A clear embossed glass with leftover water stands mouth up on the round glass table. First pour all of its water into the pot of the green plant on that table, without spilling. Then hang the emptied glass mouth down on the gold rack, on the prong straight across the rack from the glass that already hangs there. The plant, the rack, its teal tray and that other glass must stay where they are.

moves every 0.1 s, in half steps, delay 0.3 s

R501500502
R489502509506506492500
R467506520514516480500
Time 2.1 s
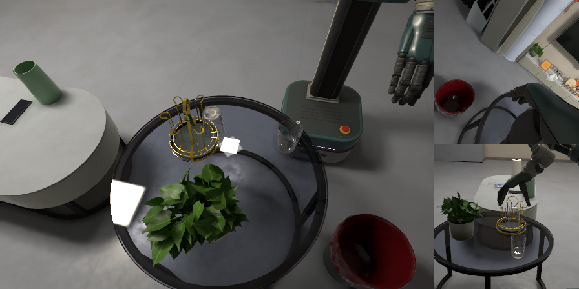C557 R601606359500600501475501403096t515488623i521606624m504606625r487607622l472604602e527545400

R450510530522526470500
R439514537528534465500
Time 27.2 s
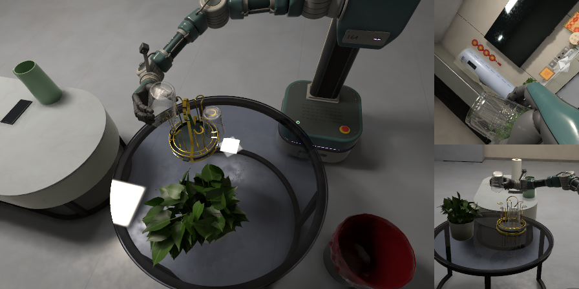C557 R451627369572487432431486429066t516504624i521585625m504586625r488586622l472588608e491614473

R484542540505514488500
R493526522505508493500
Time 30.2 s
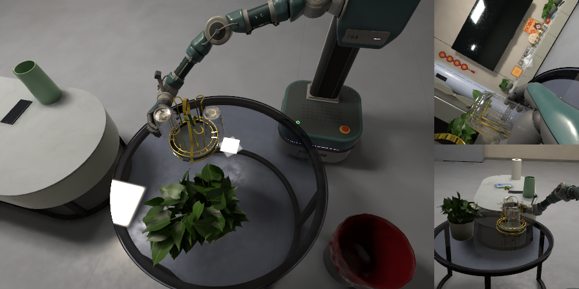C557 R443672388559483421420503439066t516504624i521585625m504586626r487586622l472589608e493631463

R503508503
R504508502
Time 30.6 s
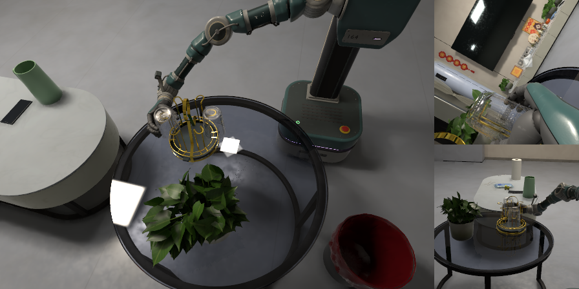C557 R442673388559483421420503439066t516504624i521585625m504586626r487586622l472589608e494633462

R503494500t501544491m500488498l500494502
hold
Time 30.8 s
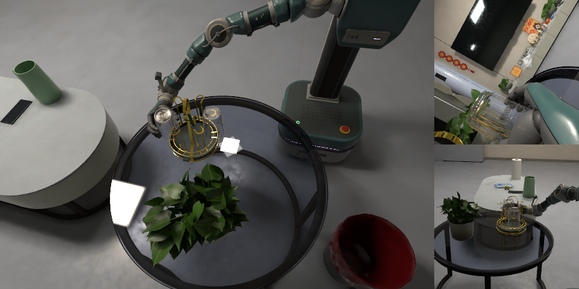C557 R443674388559483421420503440066t516504624i521585625m505586626r487586622l472589608e494634462

hold
Rt500544491r501494500l501498500
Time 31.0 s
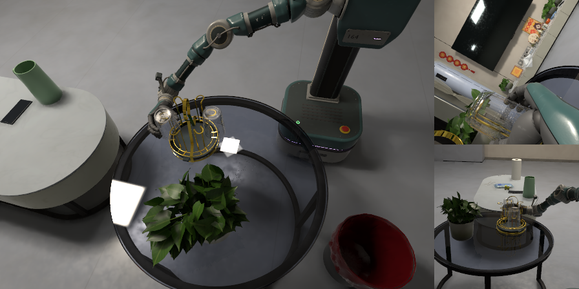C557 R443674388559482421420502439066t518504624i521585625m505586626r488586622l472589608e494634462

hold
hold
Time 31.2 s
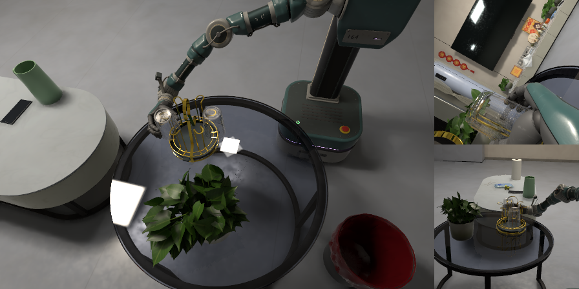C557 R443674388559483421420503440066t517504624i521585625m504585625r487585621l472587609e494633462

Rt499523499i500488500m500494500r500497500l500499500
Rt501500500i500499500m500499500r499500500l499500500
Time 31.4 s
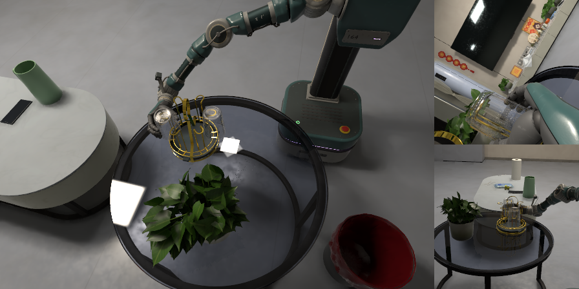C557 R443674388559483421420503439066t517504624i521585625m504585625r487585622l472587609e494633462

Rt500499500i500501500m500501500r500501500l500501500
Rt501499500i500502500m500502500r500502500l500503500
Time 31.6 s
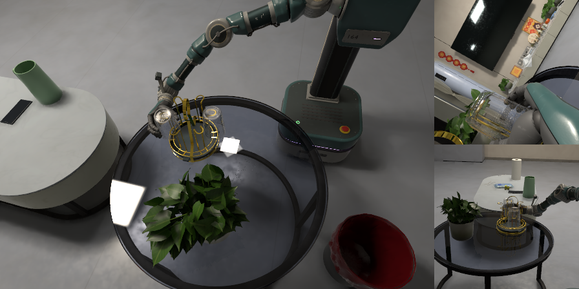C557 R443674388559483421420503440066t517504624i521585625m504586625r488585622l472587609e494633462

Rt501499500i500502500m500503500r500503500
Rt501499500i500503500m500503500r500503500l500502500
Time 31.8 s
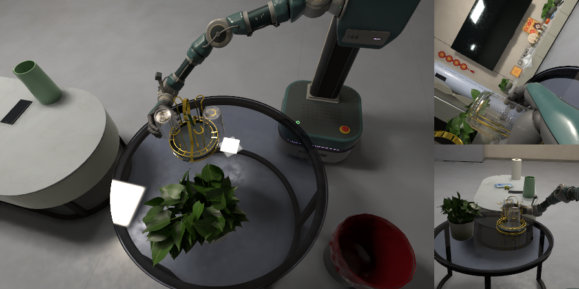C557 R443674388559483421420503440069t517502624i521586626m504586626r487586622l472587609e494633462

Rt499495500i500508500m500507500r500508500l500505498
Rt498492500i500511500m500511500r500511500l500509496
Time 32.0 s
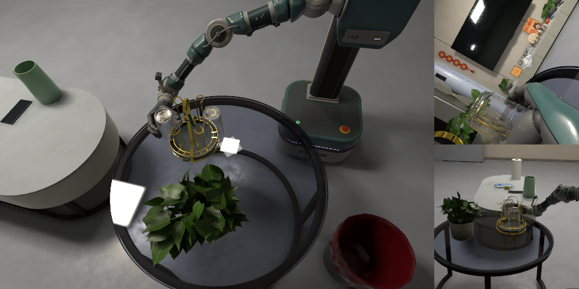C557 R443674388559483421420503440071t517501624i521587625m504587626r487587622l472590609e494633462

Rt498494500m500509500l500508497
Rt499498500
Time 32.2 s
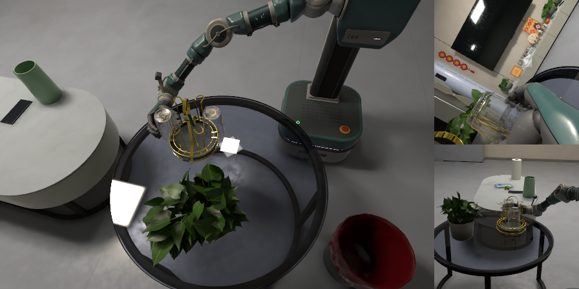C557 R443674388559483421420503440074t517500624i521589626m504589626r487590622l472591608e494633462

Rm500501499
Rt500501500
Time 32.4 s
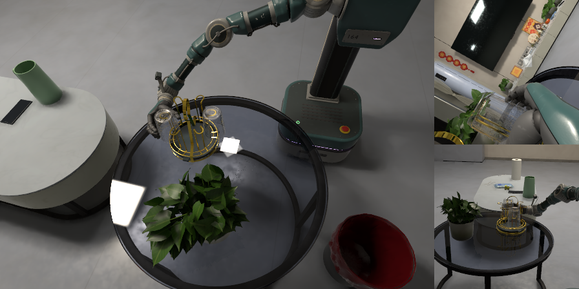C557 R443674388559483421420503440084t516496624i521595626m504595626r487595622l472595607e494633462

R496494511
R482484528
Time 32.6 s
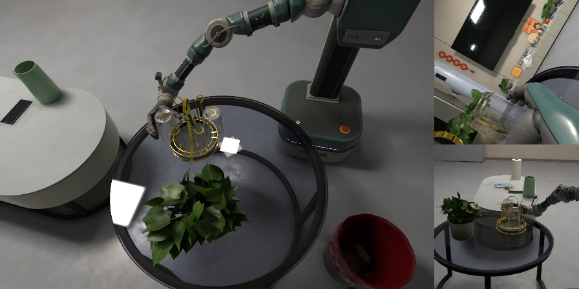C557 R443674388559483421420503440091t515493624i521599625m504599626r487600622l472600605e494633462

R468470546
R459458559
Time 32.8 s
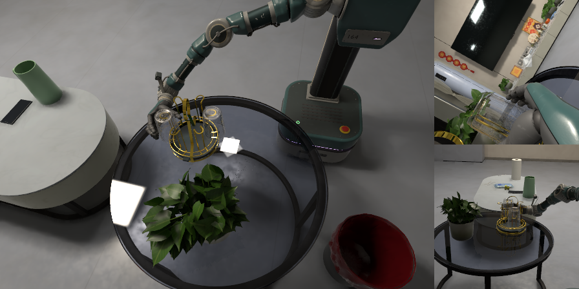C557 R443674388559483421420503439090t516494624i521599625m504599625r487600622l472599605e494633462

R458444565
R462432560
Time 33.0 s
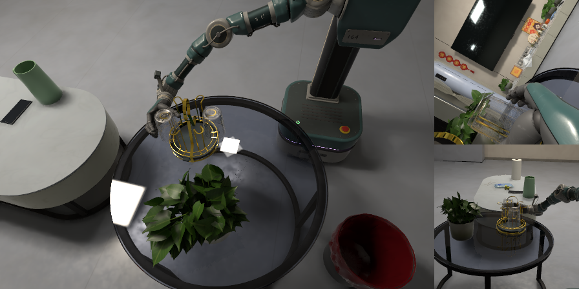C557 R440672392559483421420503439090t516494624i521599625m504599625r487600622l472599605e494634463

R469426550
R480430535
